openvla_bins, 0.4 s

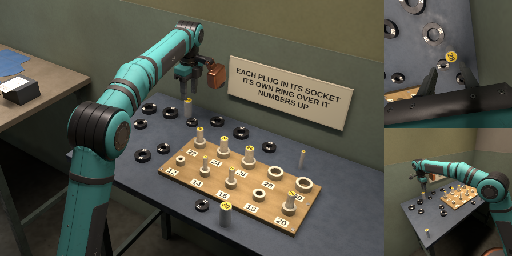R -11 -126 1458, 0 82 57, 59 -46 66, 48. Camera 830, 0 -82 -58

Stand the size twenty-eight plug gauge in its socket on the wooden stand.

127 133 137 128 130 130 111
